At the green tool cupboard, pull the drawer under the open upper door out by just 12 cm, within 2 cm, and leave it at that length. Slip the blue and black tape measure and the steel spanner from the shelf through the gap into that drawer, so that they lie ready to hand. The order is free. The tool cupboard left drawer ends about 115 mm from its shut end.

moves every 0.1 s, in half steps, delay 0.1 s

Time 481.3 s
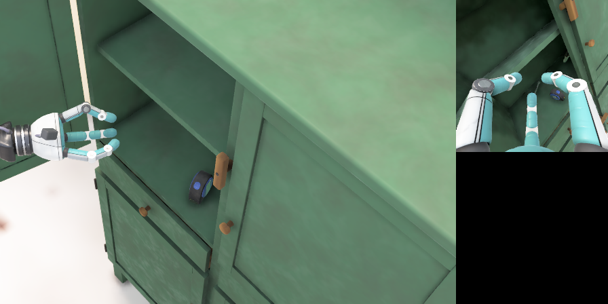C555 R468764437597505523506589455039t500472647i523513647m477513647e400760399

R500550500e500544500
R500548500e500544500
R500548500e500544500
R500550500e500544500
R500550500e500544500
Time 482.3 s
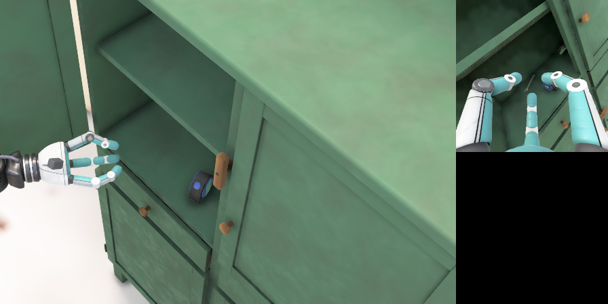C555 R468785438597504523507589456039t500472647i523513647m477513647e400783399

hold
hold
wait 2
R500504500
R500510500e500512500
R500520500e500520500
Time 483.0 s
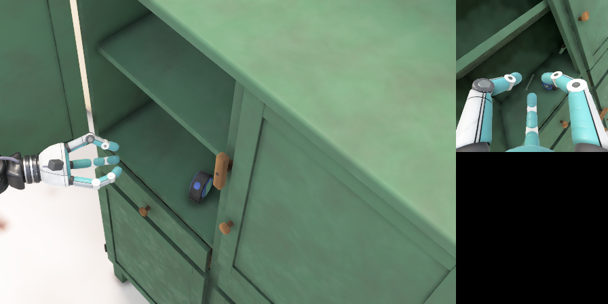C555 R468786438597504523507589456039t500472647i524513647m477513647e400784399

R500528500e500530500
R500536500e500536500
R500544500e500540500
R500552500e500544500
R500556500e500546500
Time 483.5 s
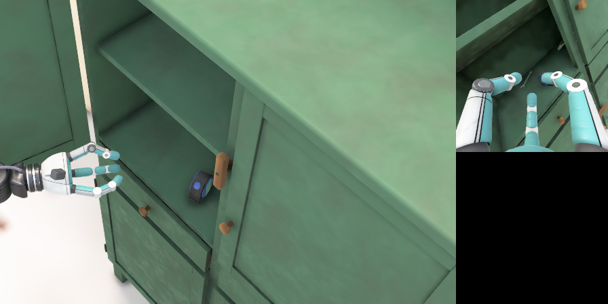C555 R468798438597505523507589455039t500472647i524513647m477513647e400794399

R500554500e500544500
R500550500e500544500
R500552500e500544500
R500550500e500544500
R500548500e500544500
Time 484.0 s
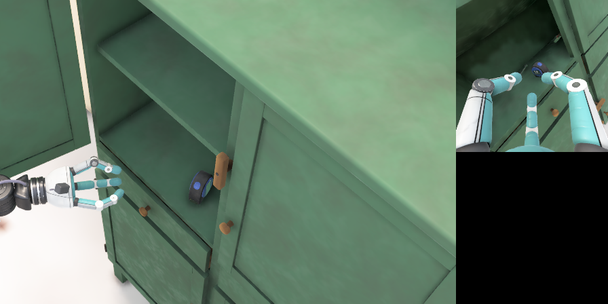C555 R468809438597505523506589455039t500472647i523513647m477513647e401806399

R500548500e500544500
R500550500e500544500
R500550500e500544500
R500550500e500544500
R500548500e500544500
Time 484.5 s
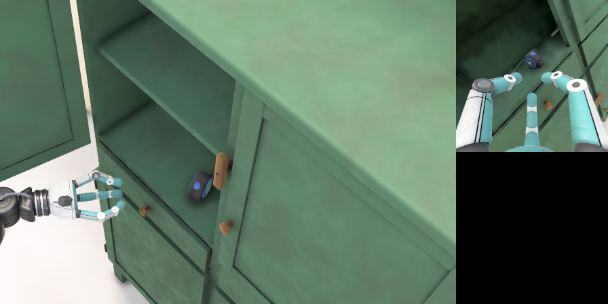C555 R468823438597505523506589455039t500472647i523513647m477513647e401819399

R498548500e500544500
R498552500e500544500
R500552500e500544500
R500548500e500544502
R500548500e500544500
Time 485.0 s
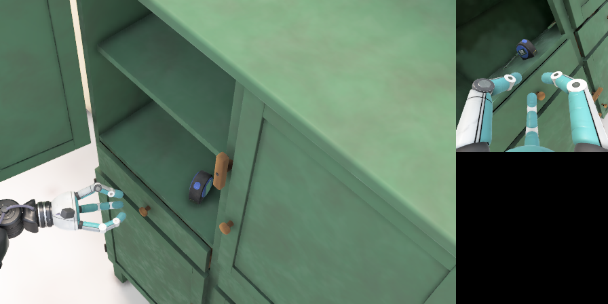C555 R468836437597505523506589455039t500472647i524513647m477513647e400831399

R500548500e500544500
R500550500e500544500
R500550500e500544500
R500550500e500544500
R500550500e500544500
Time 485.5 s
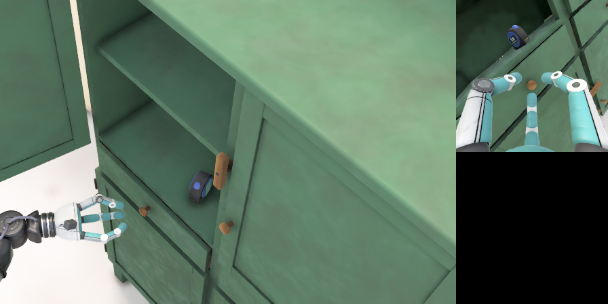C555 R468847437597505523506589455039t500472647i524513647m477513647e400844399

R500544500e500544500
R500538500e500544500
R500528500e500534500
R500516500e500520500
R500506500e500508500
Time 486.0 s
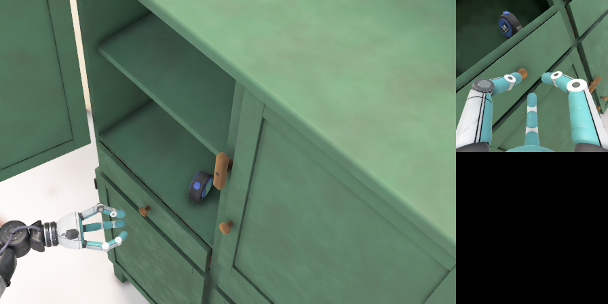C555 R468856437597504523507589456039t500472647i523513647m477513647e400853399

hold
hold
R512496511498498498500
R524492521495494495500
R535492528495492495500
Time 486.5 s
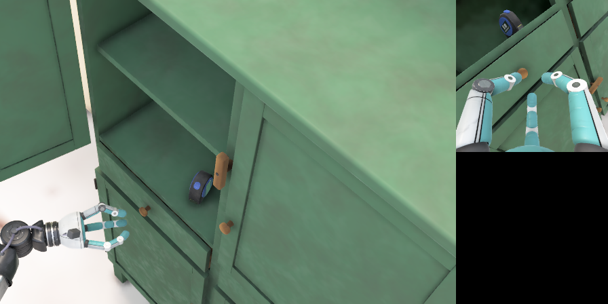C555 R471855440597502525510588454039t500472647i524513647m477513647e403854401

R541492529495492495500
R539496527
R531498519
R526498512
R523498509500498500500
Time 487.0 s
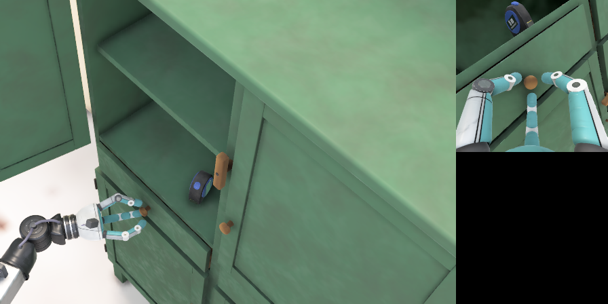C555 R480854446596501528513587453039t500472647i524513647m477513647e411854405

R513500505
R504500501500500500500
hold
Rm499501500
Rt500500501i498499500m502499500
Rt500504501i495497500m505497500
Rt500507501i492496500m508495500
Rt500510500i495497500
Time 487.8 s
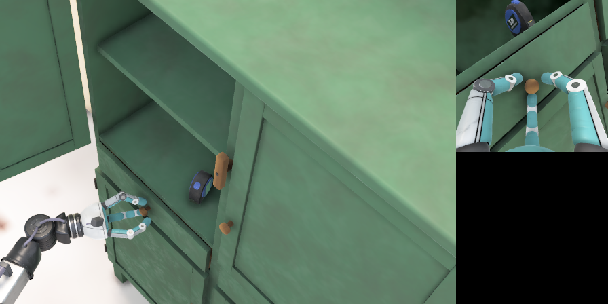C555 R481854446596500529514587453030t500476647i520511647m480512647e413854405

Rt500506500i495497500m505497500
Rm502499500
Rt500511494i484491491m515491491
Rt500522487i472484480m527484480
Rt500526484i469482475m531482475
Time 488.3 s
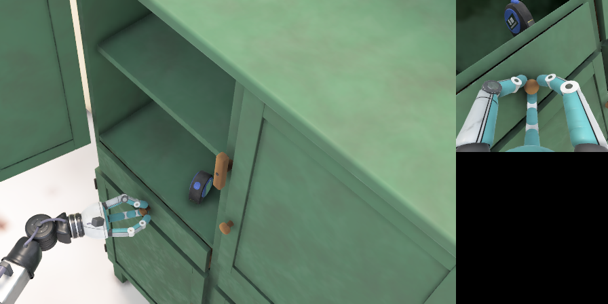C555 R482854446596501529514587453016t500483646i514508646m486508646e413854406

Rt500523486i471483477m529484478
Rt500524485i470483476m531484476
R495498497i469483475m530484476
Ri470483476m529485477
R491498496t500523486i471484477m529485478
R479498483
R464498468t500522486i471484478m528486479
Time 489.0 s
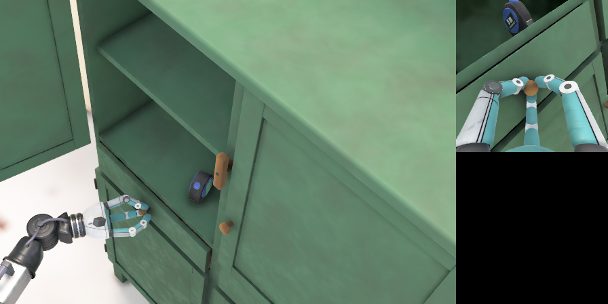C555 R482854446596501528513587453011t500486645i513506644m488506644e413854405

R449496452
R440496445t500522486i472485479m527487480
R440498445
R442498447
R443498449
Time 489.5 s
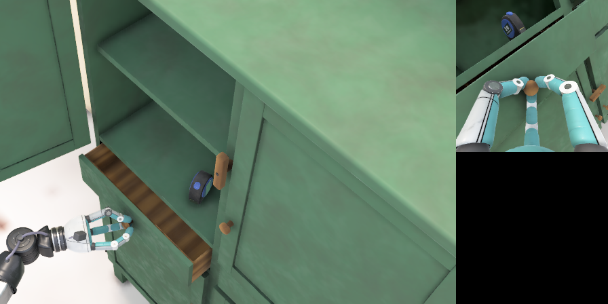C555 R470854434596501528513587453011t500486645i513507644m488506644e401854392

R447498452
R455498460t500520487
R467498473
R481498486
hold
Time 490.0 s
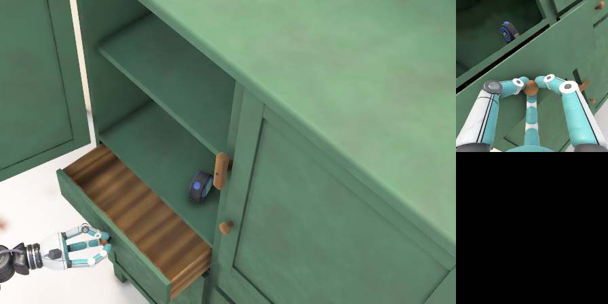C555 R460854424596501528513587453011t500486644i513507644m489506644e393854382

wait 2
Rt500511494i485491491m515493491
Rt500501500i499500500m501500500
Rt500499500i500500501m499500500
Ri501500500
Rt500499499m501500499
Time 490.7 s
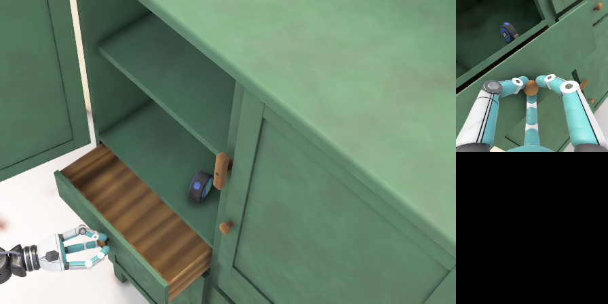C555 R459854424596501529514587453016t500484645i515508646m486507645e393854382

Ri500500499m500500499
Rt500495499i503502499m497502499
Rt500489501i509505500m491505500
Rt500483502i514508501m486509501
Rt500482502i510506501m489507502
Rt500484502i505503501
